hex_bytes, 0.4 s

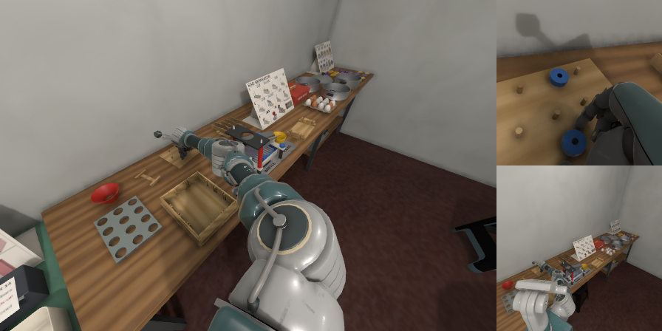R -353 600 685, -25 97 -1, -3 0 100, 28, tips 15 17 124, 15 76 125, 7 44 74, -10 40 66, -21 40 59. Base. Head -65 45. Camera 626, 0 71 70, 100 0 0

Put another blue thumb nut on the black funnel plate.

7FE7FE7F9800800800E8A8038AD80080074C801800800800800800800800800800800800800800800
